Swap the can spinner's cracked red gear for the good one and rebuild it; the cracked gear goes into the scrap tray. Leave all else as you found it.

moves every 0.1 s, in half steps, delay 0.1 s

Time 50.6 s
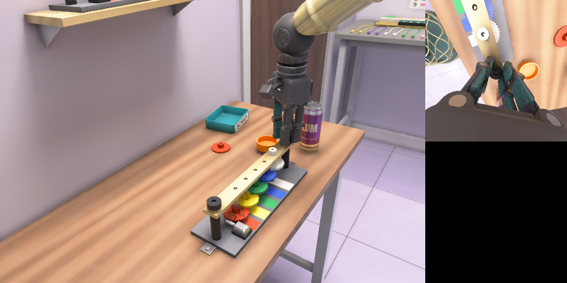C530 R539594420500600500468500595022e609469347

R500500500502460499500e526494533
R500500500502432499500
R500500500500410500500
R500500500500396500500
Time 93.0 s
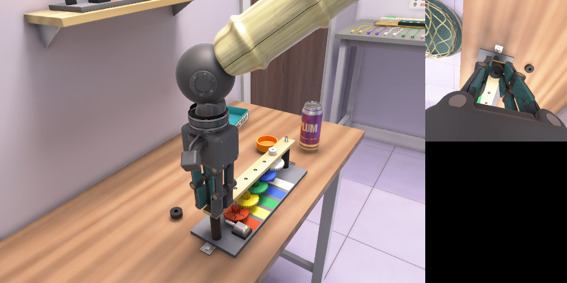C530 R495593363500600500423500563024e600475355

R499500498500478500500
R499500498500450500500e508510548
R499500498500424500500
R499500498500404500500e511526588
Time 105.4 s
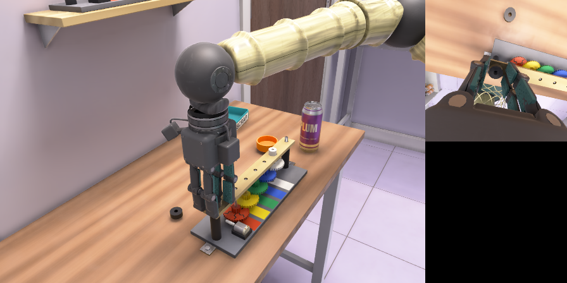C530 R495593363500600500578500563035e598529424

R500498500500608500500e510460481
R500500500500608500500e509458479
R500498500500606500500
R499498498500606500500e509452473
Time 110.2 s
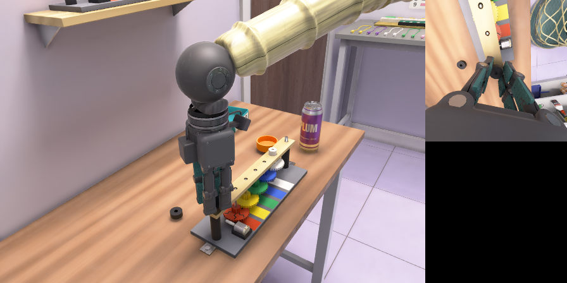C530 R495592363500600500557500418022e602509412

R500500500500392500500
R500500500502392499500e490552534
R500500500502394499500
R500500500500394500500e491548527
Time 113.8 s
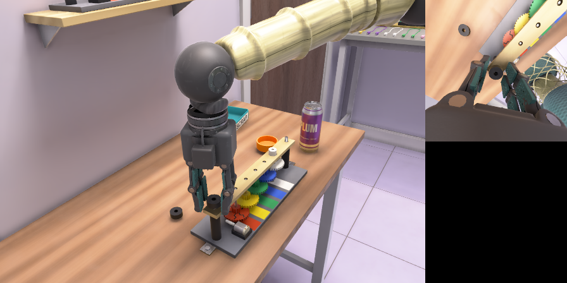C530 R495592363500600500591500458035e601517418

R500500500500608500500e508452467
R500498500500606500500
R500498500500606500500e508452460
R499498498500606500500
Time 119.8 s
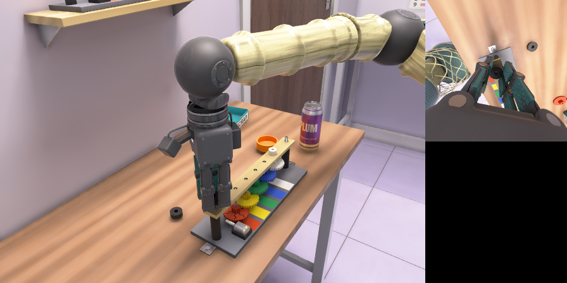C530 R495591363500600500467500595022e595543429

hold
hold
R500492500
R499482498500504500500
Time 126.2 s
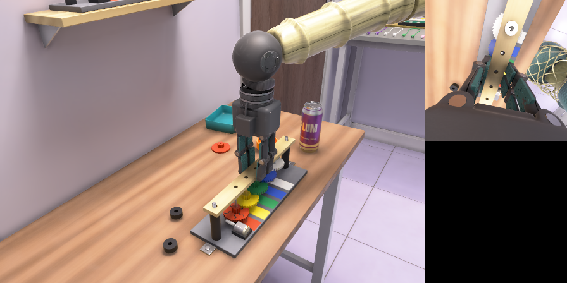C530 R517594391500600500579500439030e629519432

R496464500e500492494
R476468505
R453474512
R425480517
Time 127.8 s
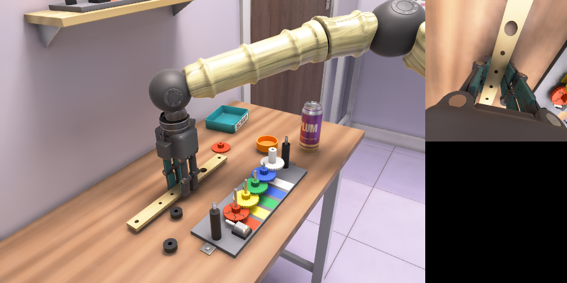C530 R475615402500600500580500439030e592536424

R502514499
hold
hold
R500504500
R500502500500500500519
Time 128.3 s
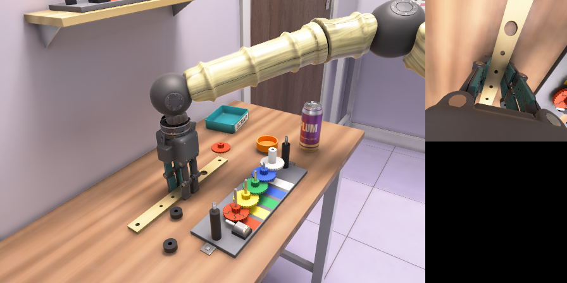C530 R476616402500600500580500439030e592537424

hold
R500500500
hold
hold
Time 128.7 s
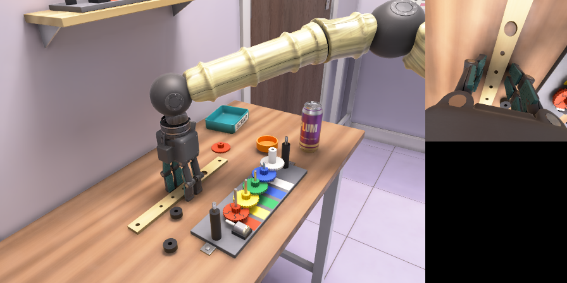C530 R476616402500600500580500439050e592537424

hold
R500484500
R500466500
R504440499e511476496
R513420499e517468495
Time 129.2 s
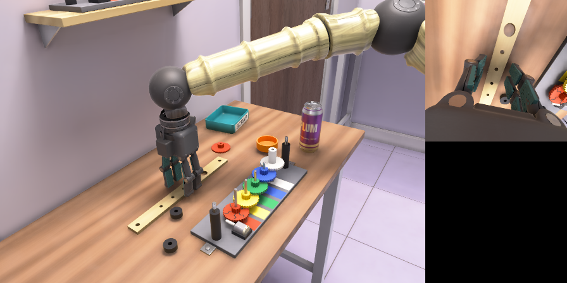C530 R476609402500600500580500439050e593533423

R527412502e532462500
R544414502500500500484e545458506
R564430503e562460514
R578446506e575464522
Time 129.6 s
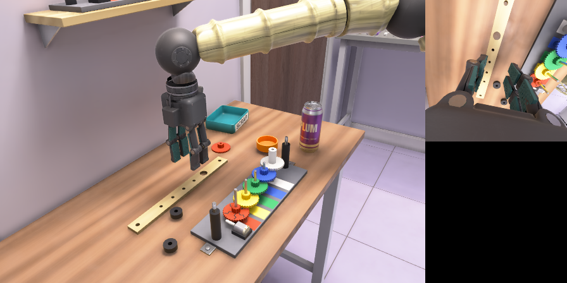C530 R485591403499600500579501439033e604525425

R589466508e582474528
R595482507e587482530
R597494506e589488529
R597500506e589494529
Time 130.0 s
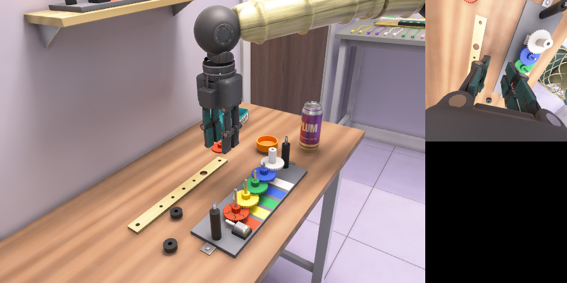C530 R505586404499600500579501439034e623520431

R597506506e588498527
R595512507e588502525
R580516507e571508521
R557524503
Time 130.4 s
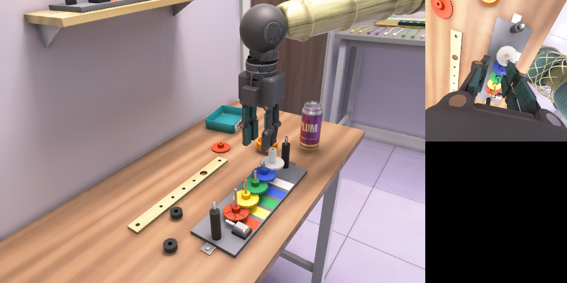C530 R525588406499600500579501439034e641520436

R529538502
R507544501
R500538500
R500526500
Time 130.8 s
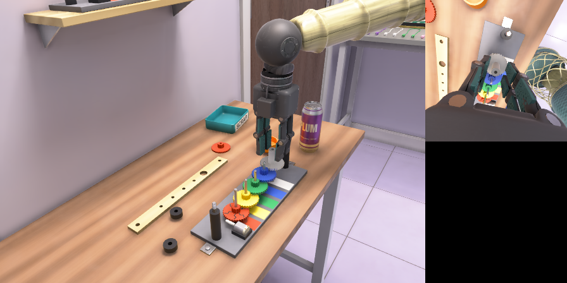C530 R529596406500600500580500439034e644523438

R500512500
hold
hold
R499498498500500500466
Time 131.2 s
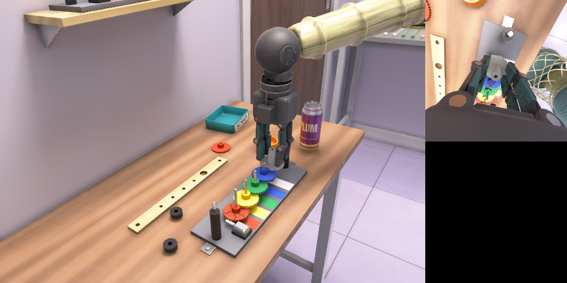C530 R529598406500600500579500439034e644523438

hold
hold
hold
hold
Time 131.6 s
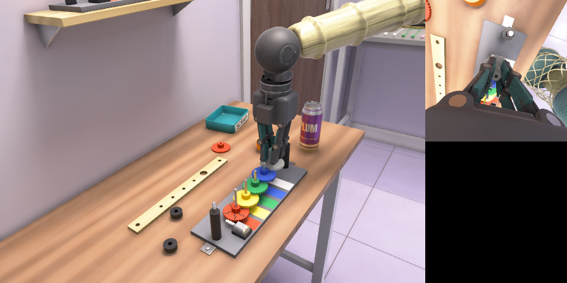C530 R529597406500600500579500439012e644523438

hold
R500486500e503502501
R500470500e504496499
R502458499e506488493
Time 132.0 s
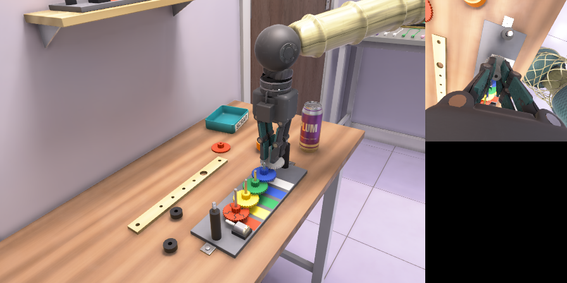C530 R529594406500600500580500439012e644523438

R499454503
R490460517
R479468539
R467482563e482508503
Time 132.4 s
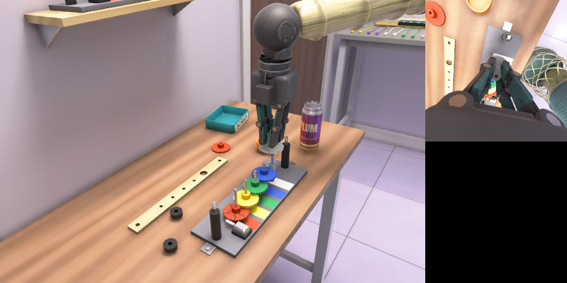C530 R526586410500600500579500439012e644520437

R461496576e475520508
R461522576e471526509
R467546567e472530511
R474570549e477536513
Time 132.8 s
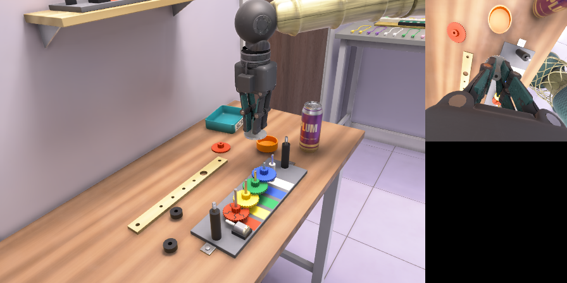C530 R519590426500600499579499439012e638526439

R482586531e483538516
R491588514e489536515
R496576506e493532514
R501554502
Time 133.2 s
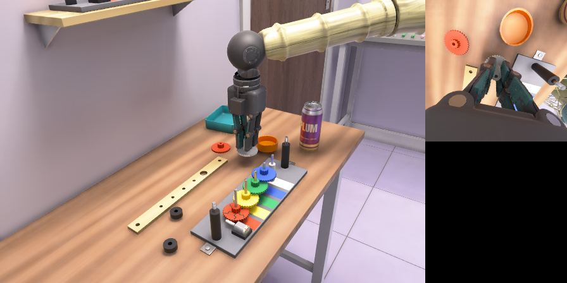C530 R516607430500600500579500439012e635533442

R500532500
R501518497
R499512498
R500508500
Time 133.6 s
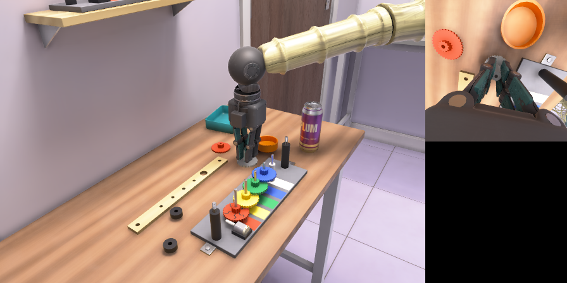C530 R516612431500600500580500439012e635535443

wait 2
R500504500
R500502500500500500522
hold
R500500500
hold
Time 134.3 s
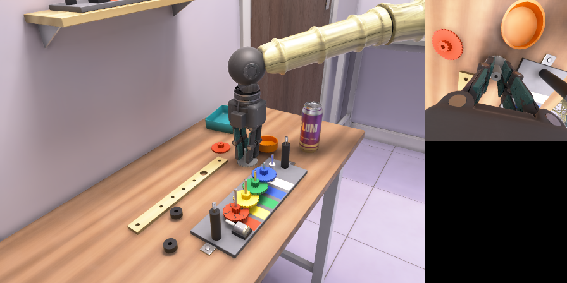C530 R516612431500600500579500439035e635535442

hold
hold
hold
R499468498
R500436496e507476491
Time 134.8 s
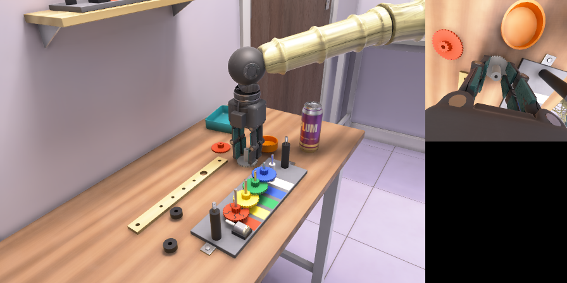C530 R516612431500600500579500439034e635534442

R502412484e510468487
R507410469500500500497e510462483
R513428441e510460481
R517452413e506464483
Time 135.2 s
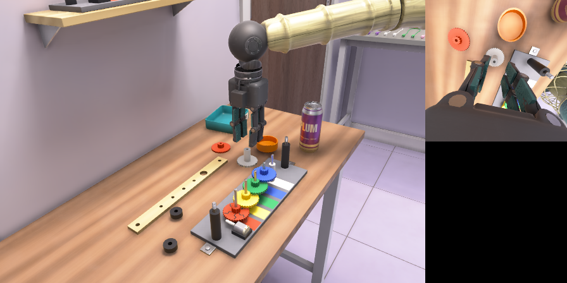C530 R517593426499600500579500439031e637526439

R520480399e502470484
R520500399e499478487
R517516413e494488491
R512526433e490496496
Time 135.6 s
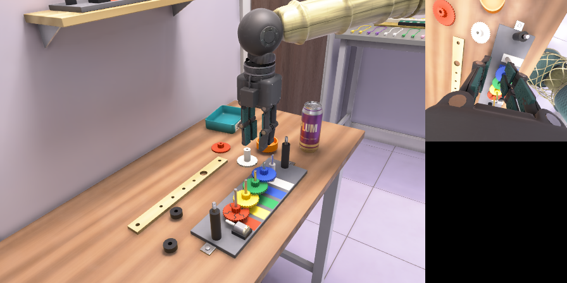C530 R521590405499600501579501439031e637520436

R507544463e488508503
R502554488e490518508
R500546500e493518509
R500528500e496514506
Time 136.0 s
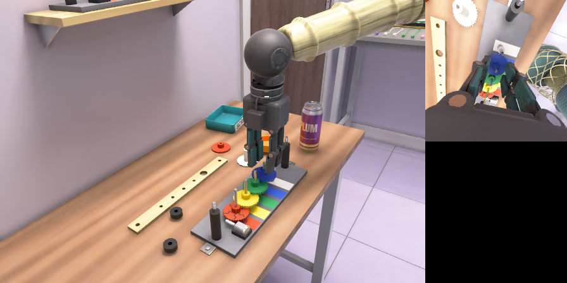C530 R523599398500600500580500439031e635523437

R500512500
R500504500
hold
R500500500500500500469
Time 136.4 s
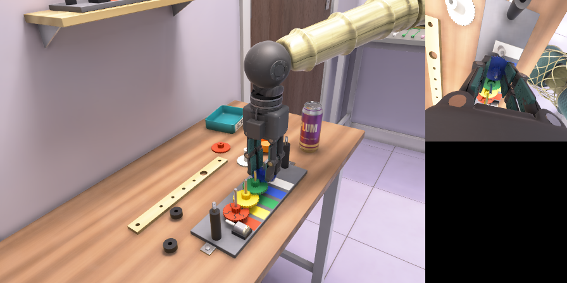C530 R523602399500600500579500439031e635524437

R500500500
hold
hold
hold
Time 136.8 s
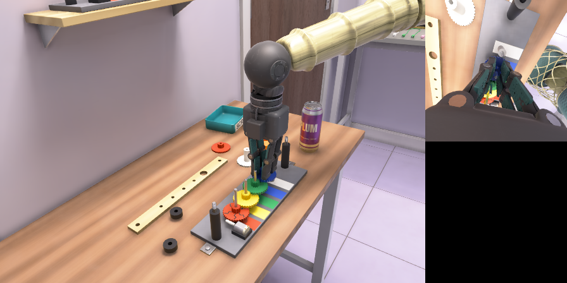C530 R523602399500600500579500439013e635524437

hold
hold
hold
R500480500
R500460500
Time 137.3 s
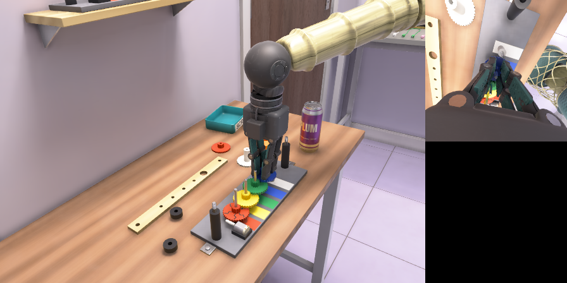C530 R523601399500600500580500439012e636523437

R501446497
R498446501e505484491
R486454514e496492495
R471466531e483498496
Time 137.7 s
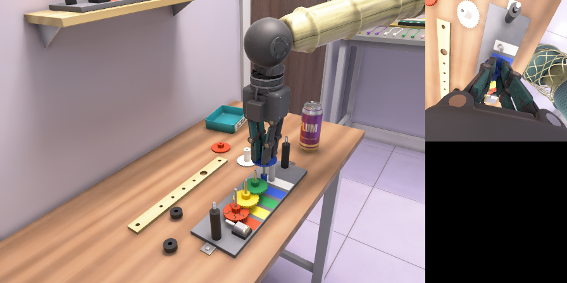C530 R522589400500600500580500439012e637520435

R454482546e468506496
R443498557e460514497
R444526559e460522501
R454550551e462530507
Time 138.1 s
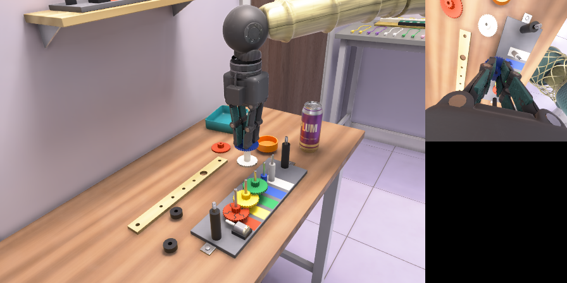C530 R511589411500600499579499439012e629522435

R468572534e470536510
R480584519e477538513
R489582511e484536513
R495572504e489530511
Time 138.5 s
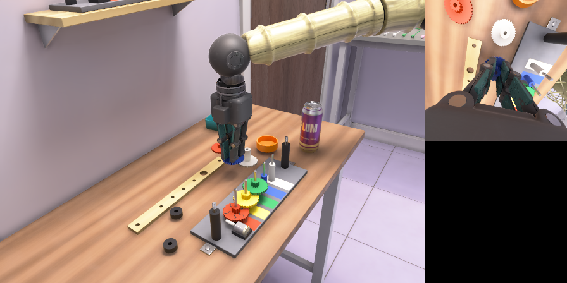C530 R506606417500600500579500439012e623530437

R500550500e495522509
R500530500
R500518500
R499514498
